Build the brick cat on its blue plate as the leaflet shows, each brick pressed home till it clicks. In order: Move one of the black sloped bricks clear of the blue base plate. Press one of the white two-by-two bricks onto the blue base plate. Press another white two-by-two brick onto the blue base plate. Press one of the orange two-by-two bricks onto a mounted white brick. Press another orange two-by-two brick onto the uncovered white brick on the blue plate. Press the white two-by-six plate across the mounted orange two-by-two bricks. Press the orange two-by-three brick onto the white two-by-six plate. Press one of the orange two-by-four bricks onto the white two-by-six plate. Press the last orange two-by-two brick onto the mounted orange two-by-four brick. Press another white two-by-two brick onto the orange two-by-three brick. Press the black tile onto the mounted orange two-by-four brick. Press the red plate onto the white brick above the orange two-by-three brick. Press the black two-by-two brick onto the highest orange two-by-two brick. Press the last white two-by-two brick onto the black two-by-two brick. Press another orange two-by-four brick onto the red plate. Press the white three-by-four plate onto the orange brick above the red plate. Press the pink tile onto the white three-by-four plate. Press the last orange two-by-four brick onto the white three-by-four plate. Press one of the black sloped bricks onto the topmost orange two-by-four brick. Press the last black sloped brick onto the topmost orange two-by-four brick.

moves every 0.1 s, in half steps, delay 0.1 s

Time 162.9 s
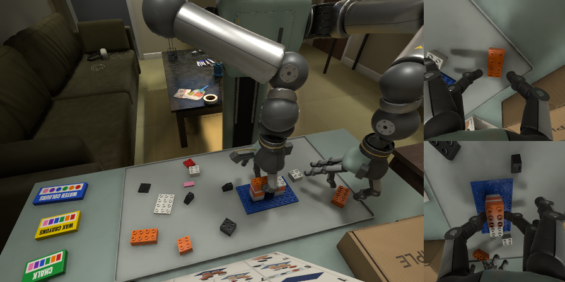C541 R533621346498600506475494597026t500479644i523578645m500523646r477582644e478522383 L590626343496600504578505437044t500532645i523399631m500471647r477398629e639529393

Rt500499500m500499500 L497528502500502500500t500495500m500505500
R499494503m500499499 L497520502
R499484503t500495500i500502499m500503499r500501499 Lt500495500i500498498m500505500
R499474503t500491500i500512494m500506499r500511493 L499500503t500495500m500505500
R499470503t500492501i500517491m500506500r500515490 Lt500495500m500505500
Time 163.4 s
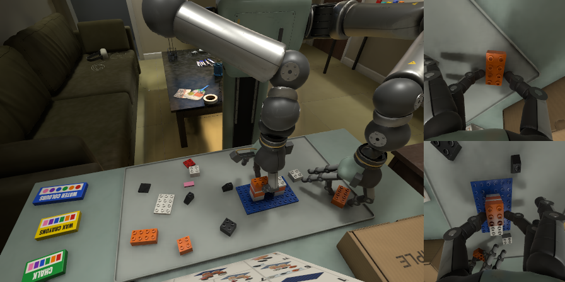C541 R533620346498600506475494597031t500476644i523578645m500525646r477582644e478521383 L590633343496600504577505436035t500528645i523400631m500475647r477398629e638533392

R499472503t500495501i500516490m500503501r500516489 L499498503t500495500m500505500
R499482503i500512491r500511491 Lt500499500m500502499
R498494501i500508493r500507494 Lt500490497i500499499m500517494r500503503
Ri500509492m500499500r500504496 Lt500480492i500502502m500531485r500505504
Rr500503498 Lt500473488i500505504m500539479r500506505
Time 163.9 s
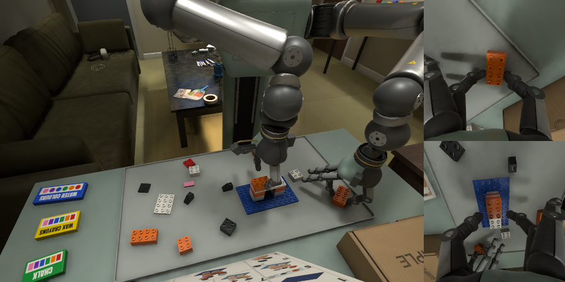C541 R534614346498600506475494597043t500469645i523594636m500530647r477599632e477518384 L590632343496600503577505436029t500525645i523400632m500478647r477398629e639533392

Ri500507494 Li500507505m500537480r500506505
Ri500504496 Lt500473488i500507505m500538479r500506505
R497498502500502500500i500504496 L499496503i500507505r500507505
R487498494500510500500i500501499 L495488503500502500500i500507504r500507505
R472496484500522500500e489498502 L488476503500506500500i500506504r500507504
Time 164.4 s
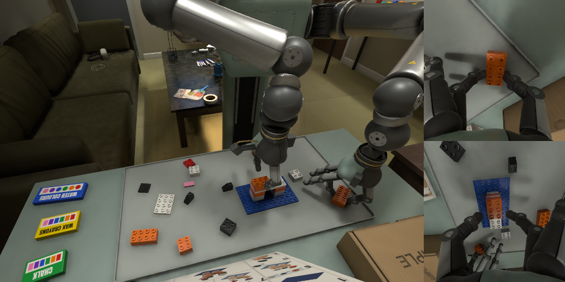C541 R533614346498600506476494597043t500469645i523602630m500529647r477603629e477518384 L590632343496600504577505436025t500523644i523409638m500481646r477407637e639532392

R447498471500540500500e481488507 L465464507500514500500r500507504
R429500456497556499500e468500505 L440456513500522500500i500505502r500507504
R415506448497566499500e461520500 L416454516499532498500i500503501r500507504e441468484
R411512446499568498500e463530497 L401456518500538500500e426466482
R410518444499570498500 L395458519500542500500i500504502r500504502
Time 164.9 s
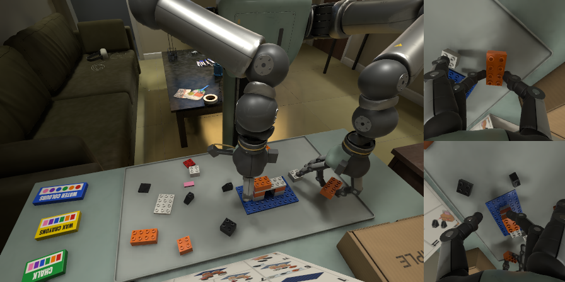C541 R519615336500600505517495598043t500469645i523603629m500529647r477603629e469519385 L578623345497600504565505424025t500523644i523417643m500480646r477417643e631526390

R411522446500570500500 L395460519500542500500
R413522445500570500500 L399464519500540500500
R417522447498568501500 L413474518500534500500i500503501r500502501
R419520451498566501500 L437494512500526500500
R426518454498560501500 L461512509501516502500
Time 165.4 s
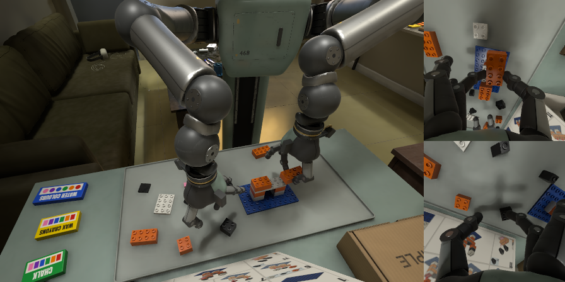C541 R494621321504600504575494566043t500469645i523602629m500529647r477603629e462528384 L551614349499600505532505405025t500523644i523421645m500481646r477421645e610519387

R446514465498546501500 L484520505501508502500
R469508479498530501500 L497516502
R488502491 L504508502498500501500
hold
R502496503500500500500
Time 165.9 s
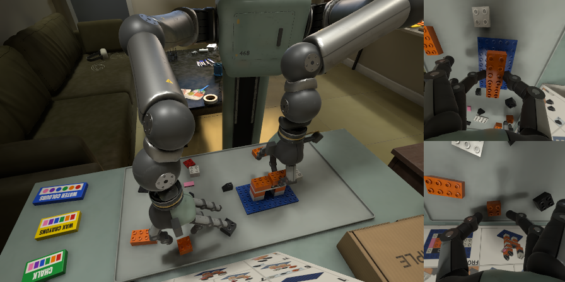C541 R480625312505600502594495534043t500469645i523602629m500529647r477603629e463535382 L545617350499600505524505403025t500523644i523423645m500481646r477422645e605522386

R500496504
L501500502
hold
R502498503
hold
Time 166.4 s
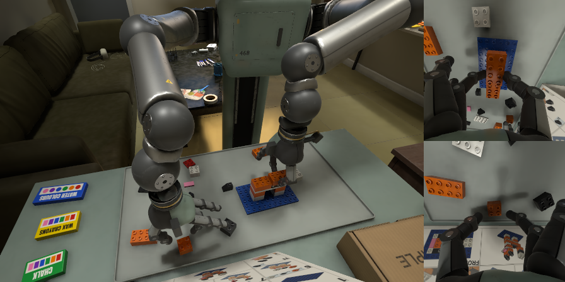C541 R480625312505600502594495534043t500469645i523602629m500529647r477603629e463535382 L545618350499600505524505403025t500523644i523423645m500481646r477422645e605522386

hold
hold
R503498505 L504498502
R506498506
L504498502
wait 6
L498500504499500498500
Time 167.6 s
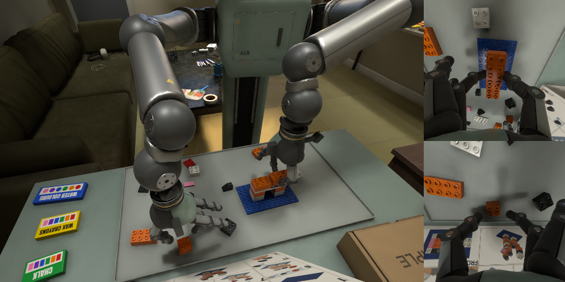C541 R481625312505600502594495534043t500469645i523602629m500529647r477603629e463535382 L545617350499600505525505403025t500523644i523423645m500481646r477422645e605522386

L495502503
L495504503
L499504503
L501504502
L503504501
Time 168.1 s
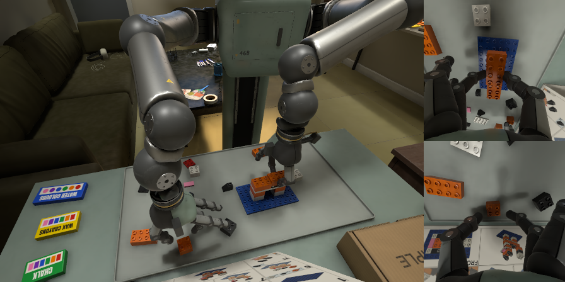C541 R481625312505600502594495534043t500469645i523602629m500529647r477603629e463535382 L544619351500600505525505403025t500523644i523423645m500481646r477422645e604522386

L502504503
L502504503
L502508503
L502510503
L502512503
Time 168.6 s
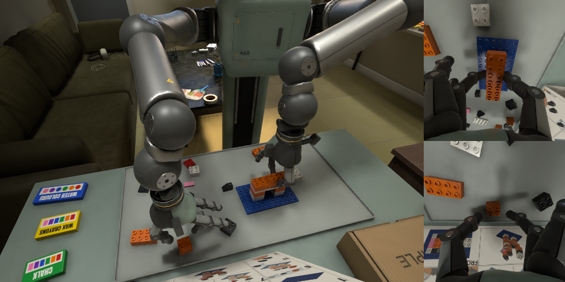C541 R481625312505600502594495534043t500469645i523602629m500529647r477603629e463535382 L544620350500600504525504403025t500523644i523423645m500480646r477422645e604523386

L502516503
L502518503
L502516503
L503516505
hold
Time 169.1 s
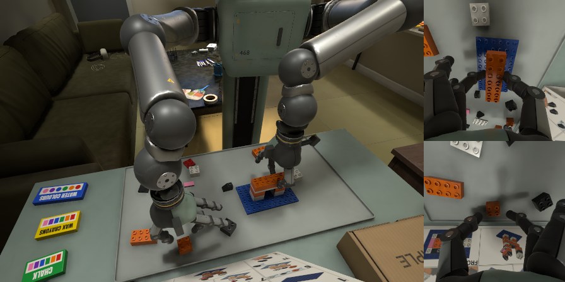C541 R481625312505600502594495534043t500469645i523602629m500529647r477603629e463535382 L544620350499600504525504403025t500522644i523423645m500480646r477422645e604524386

hold
R501506502 L502510503502500499500t500487495m500521492
R501516502 L502504503t500501500m500501500
R499528503500502500500 L501500502m500500501
R499534503t500502500m500498500 L503498501m500500501
R499528503t500505500m500495500 L503496501t500501500m500501500
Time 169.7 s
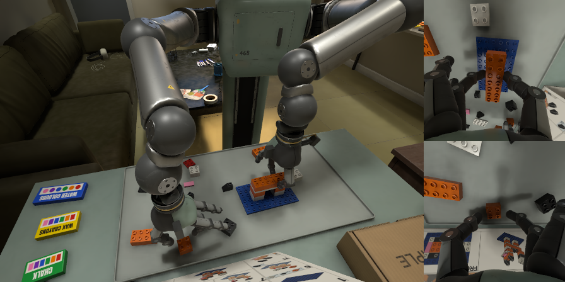C541 R481629312505600502594495534043t500469645i523602629m500529647r477603629e463537382 L544620350500600505525505403028t500524644i523423645m500478646r477422645e603524386

R500518504t500505500m500495500 L502494503m500501499
Rt500505500m500495500 L502484503t500505500i500498499m500497499r500498499
Rt500505500m500495500 L501474502t500508500i500488494m500493499r500487493
Rt500505500m500495500 L501470502t500508501i500486492m500492500r500483490
R501498502t500505500m500495500 L502472503t500504501i500486492m500495500r500483489
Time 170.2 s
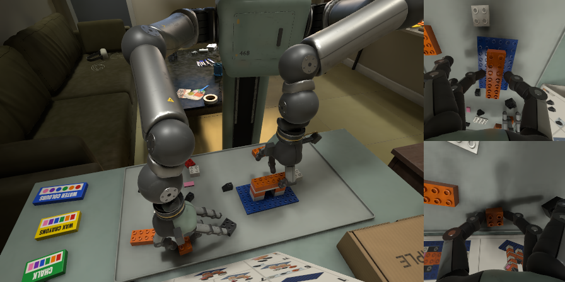C541 R481634312505600502594495534032t500474645i523602629m500524647r477603629e463540382 L544618350500600505525505403033t500526644i523422645m500476646r477421645e604522386

Rt500505499m500492498 L502484503t500501501i500487491r500489492
Rt500515494i500496503m500477490r500497502 L501494502i500490493r500491493
Rt500524489i500494505m500464481r500494505 L501498502t500499500i500491493r500494495
Rt500526487i500494505m500461478r500494505 Lm500501500
Rt500527488i500494505m500461479r500494505
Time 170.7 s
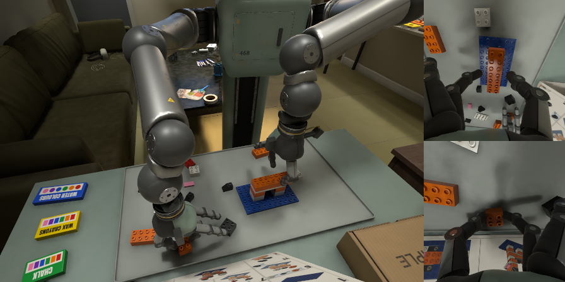C541 R480634312505600502594495534025t500478645i523599632m500521646r477600632e463540382 L545614350500600505525505403044t500531645i523401632m500470646r477399631e604520387

Rt500526488i500494505r500494505 Lr500498498
R503496505i500493505r500493505 L505498504m500500501r500497497e497494502
R504486507i500493505r500493505 L520500506m500499500
R511474510500494500500 L542502512
R534462522501482502500i500495503r500496502 L576504522
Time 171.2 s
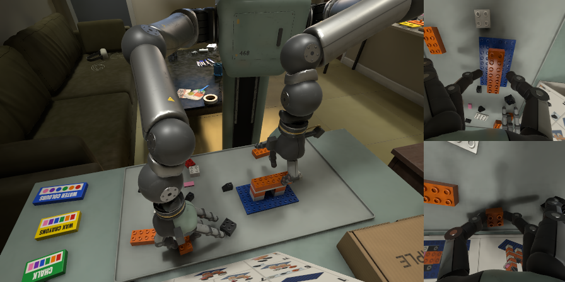C541 R481633312505600502594495534025t500479644i523590639m500521646r477591639e462539382 L546614350500600505525505403043t500531645i523398630m500470647r477400631e605519388

R558454535501468502500 L602506530
R578450544498456501500e510452505 L618508534
R589454551500448500500i500498501r500496502 L621508535
R594458555500444500500i500498501r500495503 L616508533
R595460557500444500500 L609510530e586502539
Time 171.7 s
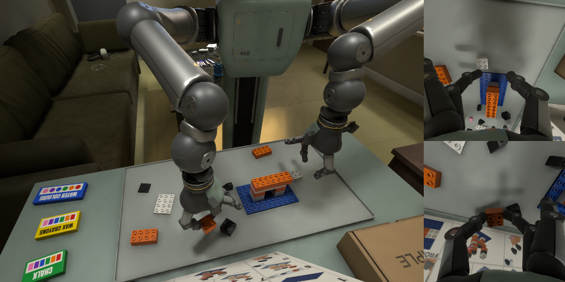C541 R497621321504600503578495562025t500479644i523585642m500521646r477586641e463528384 L573616357499600504525504403044t500531645i523398630m500470646r477400631e632518393

R595466557500444500500i500498501r500496502 L582508523e559498532
R598472558502442499500 L552504517
R598478558503442501500 L524502509
R599484555500442500500t500525489i500498501r500499500 L507498503
R600490557500440500500
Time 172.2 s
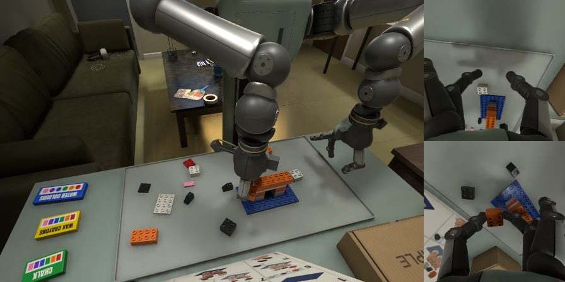C541 R521613334502600505539495592025t500479644i523583643m500521646r477580644e473519384 L592618363499600505525505403044t500531645i523398630m500470646r477400631e648519401

R597494556502442499500r500498500
R590500553502448499500
R574506546500456500500
R549508531500470500500
R524508516500484500500
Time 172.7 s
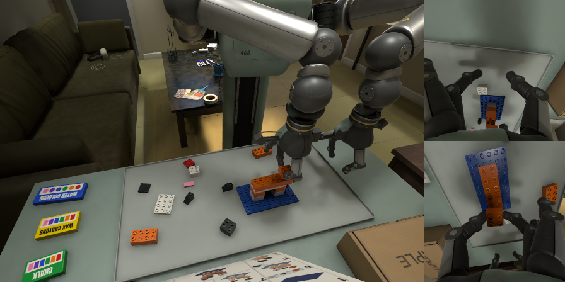C541 R548612349499600505487494599025t500478644i523582644m500521646r477578645e490516385 L592618363500600505525505403044t500531645i523398630m500470646r477400631e647518401

R507506508501494497500
hold
hold
R499498503500500500500
hold
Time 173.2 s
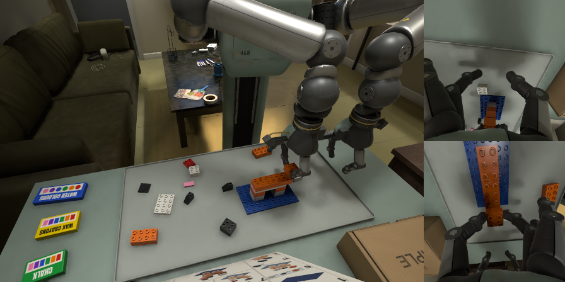C541 R553614352499600505476494597025t500478644i523582644m500521646r477578645e493517385 L592618363500600505525505403044t500531645i523398630m500470646r477400631e647518401

hold
hold
hold
hold
R496498500 L497498502
R495498499 L494498501
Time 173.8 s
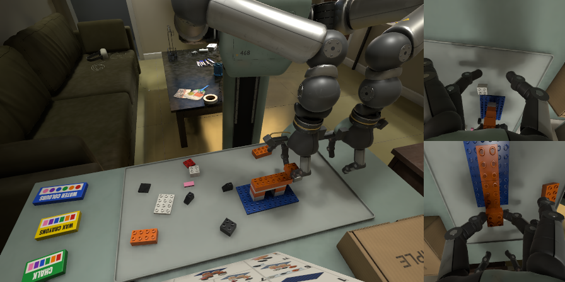C541 R553614352499600506475494597025t500478644i523582644m500521646r477578645e493517385 L592618363500600505525505403044t500531645i523398630m500470646r477400631e647518401

R496498500
hold
hold
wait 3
R498502501
R498506501
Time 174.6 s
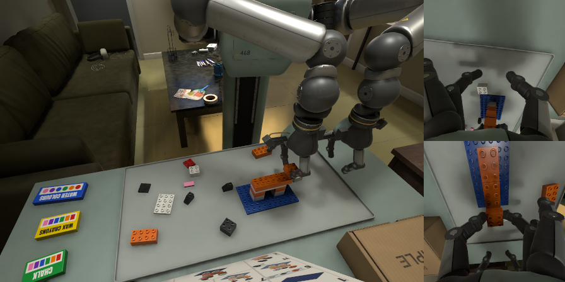C541 R553613352499600506475494597025t500478644i523582644m500521646r477578645e493517385 L592618363500600505525505403044t500531645i523398630m500470646r477400631e647518401

R499506503
R499504503
R498506501
R498508501
R497508502
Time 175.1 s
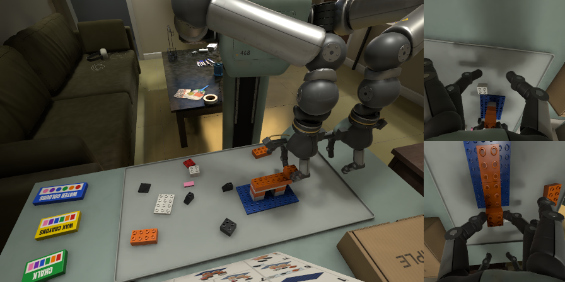C541 R553615352499600506475494597025t500479644i523582644m500521646r477578645e493518384 L592618363500600505525505403044t500531645i523398630m500470646r477400631e647518401

R497510502
hold
hold
R498504501t500519492i500499500m500469485
R498500501t500507498m500488497e505498501
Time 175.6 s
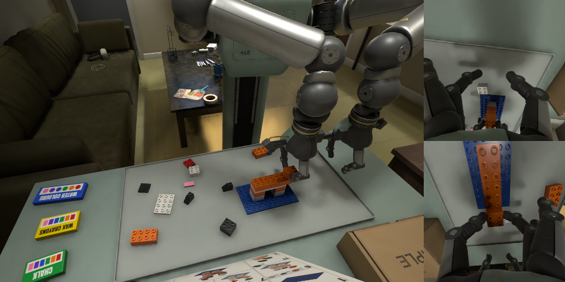C541 R553616352499600505475494597025t500479644i523581644m500521646r477578645e493519384 L592618363500600505525505403044t500531645i523398630m500470646r477400631e647519401

Rt500499500i500501500m500500501e505496501
R497498499i500501500m500501500
Rt500499500
R498496501t500499500
R498486504t500497500i500502499m500501499r500503499
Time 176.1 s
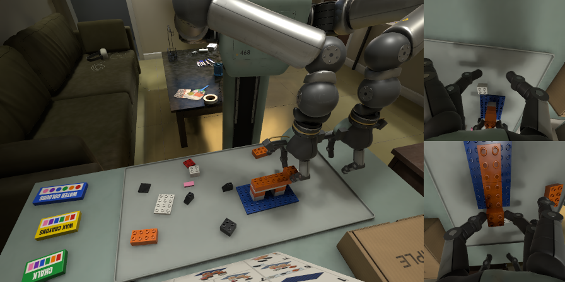C541 R553616351499600506475494597030t500477644i523582644m500524647r477578645e493518384 L592618362500600505525505403044t500531645i523398630m500470646r477400631e647518401

R495474510500504500500t500492500i500508495m500505499r500510495 L497498502
R484460528500512500500t500491500i500511493m500506500r500514493 L484502505
R472448547499520498500t500494500i500511492r500514492e453462514 L466506506500498500500
R460446566499530498500t500498500i500512492m500502500r500513492e436452522 L440510506500494500500
R451448581500538500500i500511492r500511492e426464521 L418516507500490500500
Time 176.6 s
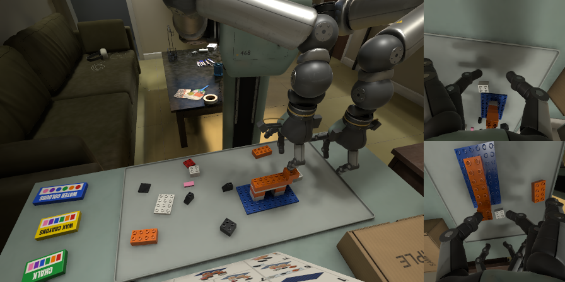C541 R549606358500600505487495599043t500469644i523592637m500529646r477592638e487512386 L587619363499600505526505404044t500531645i523398630m500470646r477400631e645519399

R447450586500542500500r500508493e422464526 L409518508500490500500
R446452589502544499500i500504496e425458534 L412520509500492500500
R448452592502544499500r500503497e426466535 L432514508499494503500
R450452591502542499500i500502498e429480533 L459508506499496503500
R454454586503540501500i500502498r500504496e433482536 L481504504
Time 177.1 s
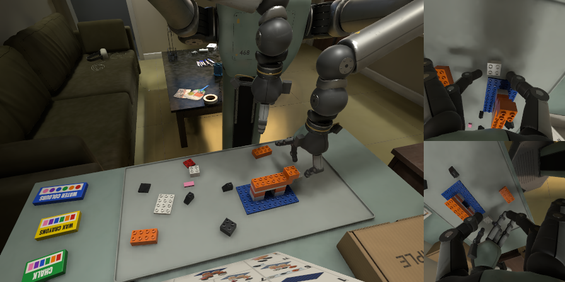C541 R536594380502600504523495597042t500469644i523600632m500529646r477598633e465501395 L567623365499600505533505406044t500531645i523398630m500470646r477400631e629522391

R458458577503538501500e444470547 L494500501
R470468558500528500500r500504496e460472543
R480478537501516502500r500504496
R491490520503508501500i500503498r500504496
hold
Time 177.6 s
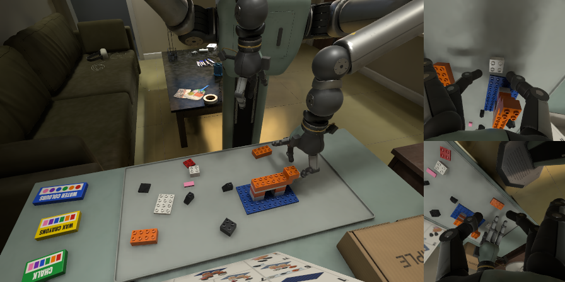C541 R527584397503600504550495586042t500469644i523598633m500529646r477598633e452495406 L564624365498600505533505406044t500531645i523398630m500470646r477400631e628523390

Ri500504496
R501498502
Rr500504496
hold
L501498502
R504498502 L504498502
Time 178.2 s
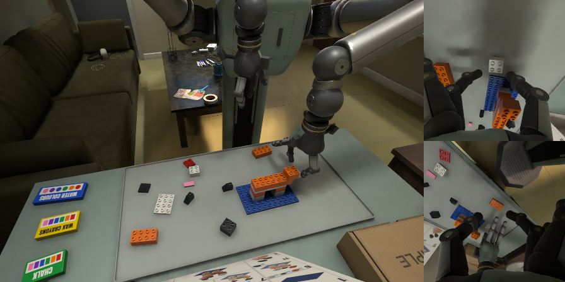C541 R526584398503600505551494586042t500469644i523602629m500529646r477598633e451495406 L564624365498600505533505406044t500531645i523398630m500470646r477400631e628523390

Rr500504496
hold
hold
R499500503
Rr500504496
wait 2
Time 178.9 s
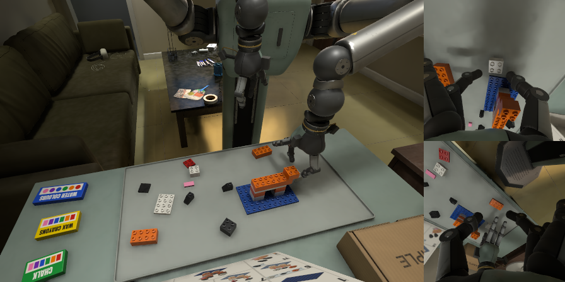C541 R527584398503600505551494586042t500469644i523602629m500529646r477597634e451495406 L565624365498600505533505406044t500531645i523398630m500470646r477400631e628523390

hold
Rr500504497 L498508501
L498516501
L500528500
Rr500504496 L500536500t500498500m500501500r500498498
L501532502t500495500m500504500
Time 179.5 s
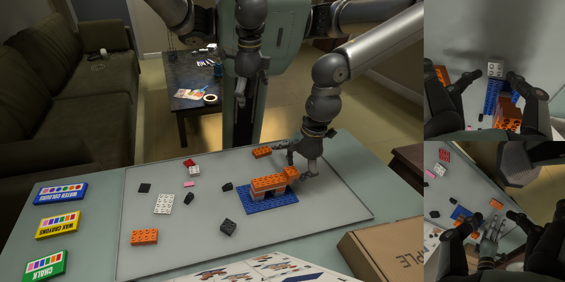C541 R527584398503600505551494586042t500469644i523602629m500529646r477599632e451495406 L565629365498600505533506406044t500531645i523398630m500470646r477400631e628526389

Rr500504497 L501520502
Lt500495500m500504500r500497497
L499500503t500495500m500504500
Rr500501499 Lt500495500m500504500
Lt500495500m500504500
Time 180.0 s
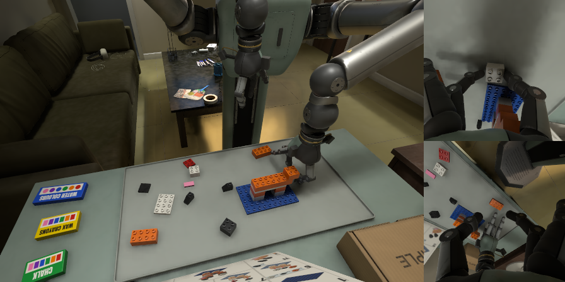C541 R527584398503600505551494586042t500469644i523602629m500529646r477602629e451495406 L565633365498600505533506406034t500526645i523398630m500474646r477401632e627529388

Lt500495500m500504500
Lt500498499m500503499
Lt500495498i500503502m500509497r500499499
Lt500491497i500506505m500515495r500502502
Lt500490497i500506505m500516495r500505504
Lt500489496i500506505r500506505
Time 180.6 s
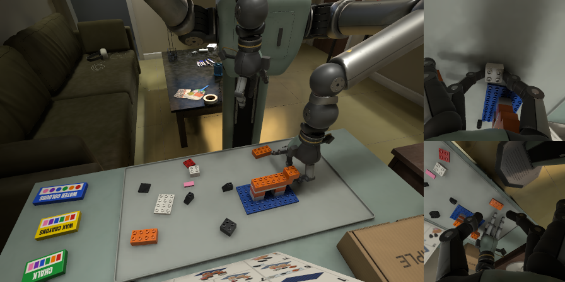C541 R527584398503600505551494586042t500469644i523602629m500529646r477602629e451495406 L564633365498600505533506406027t500522645i523401632m500478646r477403634e627529388

Rt500500501m500500501 Li500506505r500506504
Rt500493503m500507503 Li500507505r500505504
Rt500479505m500521504 Lt500490497i500507504
Rt500464502m500535501
Rt500464499m500537498 Li500506503
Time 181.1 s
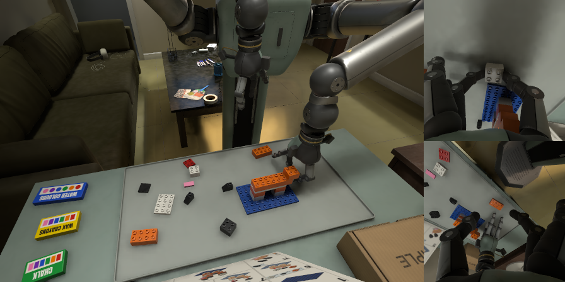C541 R527584398503600505551494586065t500459648i523602629m500542650r477602629e451495406 L564633365498600505533506406026t500522644i523411640m500478646r477411640e627529388

Rt500471495m500526496 Li500507504
Rt500484496
Rt500492497 Li500507503r500501501
Rt500496499
R498500501500502500500t500500499m500499500
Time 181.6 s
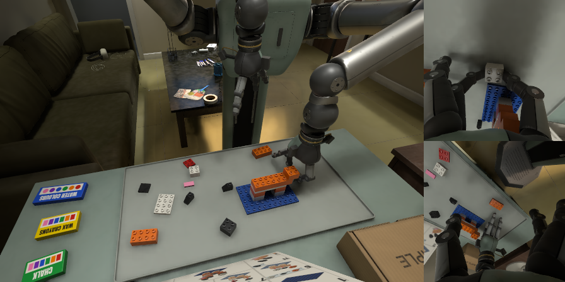C541 R527584398503600505551494586126t500426646i523602629m500573647r477602629e451495406 L564633365498600505533506406027t500522644i523420644m500478646r477411640e627529388

R488506496500512500500t500504500m500495500
R475512489500524500500t500508500m500491500 L500496500
R454524478498542501500t500510500m500490500 L498484501
R437534468498558501500t500510500m500489500 L498466501
R427540464498568501500t500509500m500489500e441538510 L496438500
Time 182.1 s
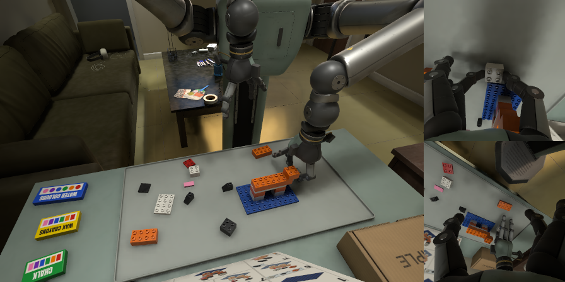C541 R519589394504600503571495571111t500434646i523602629m500563647r477602629e446498406 L564630365498600505533506406027t500522644i523422645m500478646r477413641e627528388

R425542464498572501500m500489500e443532518 L492412498
R423542462498574501500t500506499m500489500e450520525 L481398492499502498500e481436516
R422540460498574501500t500506499m500489499e453524523 L468402486e457424519
R422540460498572501500t500507499m500489495e455534515 L443428471500504500500e428444508
R422544460498572501500t500508500m500489491e459542513 L419460458500506500500
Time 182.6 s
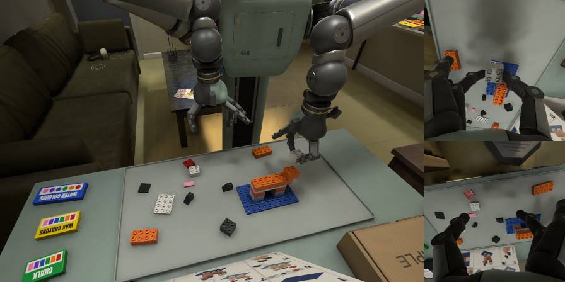C541 R498600383504600500600496509085t500444645i523602629m500547646r477602629e431506411 L559607362499600504532505406027t500522644i523422645m500478646r477413641e623513393

R424544459498572501500t500509500m500489487e463540513 L406492449500508500500
R425542461499572503500t500509498m500490488 L404514448500508500500
R425540461499574503500t500509494m500496493 L418526456500506500500
R426540463500572500500t500509491m500496496 L438532467498504501500
R429540463500572500500t500509489m500497499 L465528481
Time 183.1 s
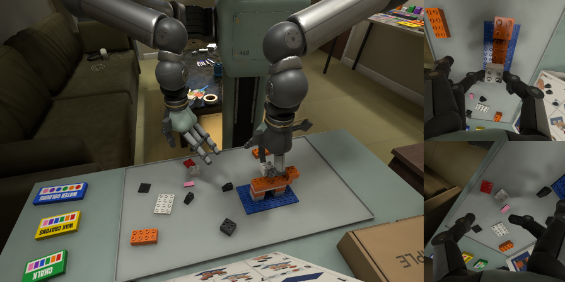C541 R476613371502600499582497442058t500456642i523602629m500532632r477602629e421518415 L534609348500600506526506404027t500522644i523422645m500478646r477413641e595514390

R428540462501574502500t500510488e484528505 L487520494498502501500
R427540460501572502500t500509493m500499500e488530503 L500510500
R427540460498572501500t500501502i500499502m500495499r500499501
R429540463500570500500t500496504i500501500m500499500r500500499
R434536467500564500500t500499498
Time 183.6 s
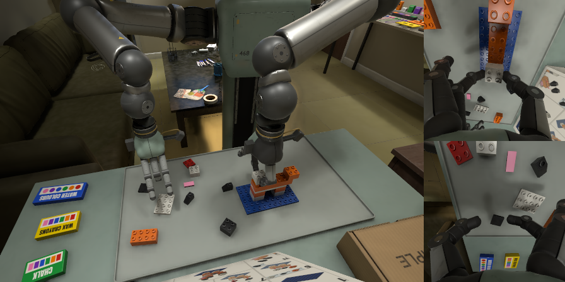C541 R455625360501600499525499403042t500467632i523603629m500527630r477602630e415527418 L531613346499600505525505403027t500522644i523422645m500478646r477413641e588518389

R451526476501548502500t500503496r500501499
R469516484501530502500t500502497
R489504493498514501500t500502500i500498501m500496499r500500501
Rt500499499i500499500m500501500r500500501
Rt500502499m500501500
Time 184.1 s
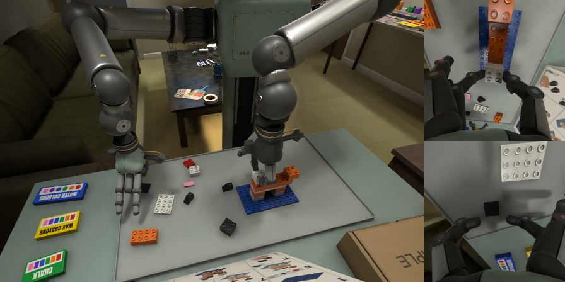C541 R445631355500600500492500400041t500468630i523602630m500526630r477603629e414532417 L531613346499600505525505403027t500522644i523422645m500478646r477413641e589518389

Rt500501499i500501500m500498499r500499501
Rt500505498i500499502m500493497r500497503 L501500502
Rt500502500i500501500m500501500r500501499
R503498501t500501500
Rm500505502
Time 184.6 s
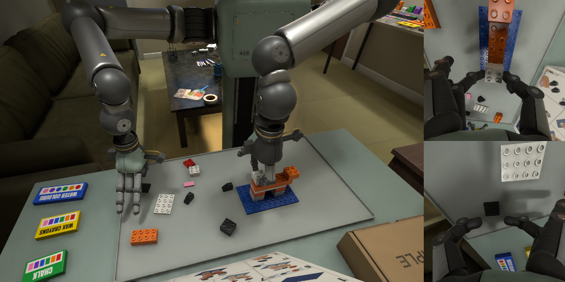C541 R445631355500600500492500400035t500470628i523602630m500523629r477600631e414532417 L531613346499600505525505403027t500522644i523422645m500478646r477413641e588518389

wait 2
Lt500483494i500498499m500525490r500497498
Lt500475489m500537481
Lt500474488i500499500m500538480r500498498
Lt500474488i500500501m500538480
Li500501501
Li500502501r500498499
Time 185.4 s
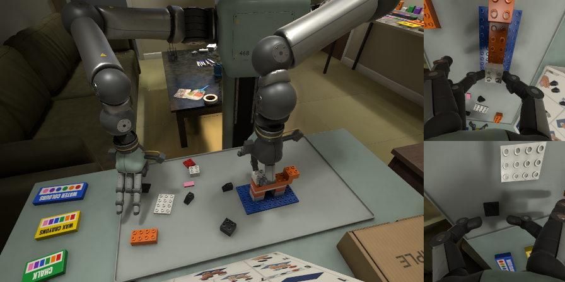C541 R445631355500600500492500400040t500470629i523603629m500528631r477603629e414532417 L531613346499600505525505403025t500521644i523420644m500478646r477413641e588518389

hold
hold
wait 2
L504498502
hold
hold
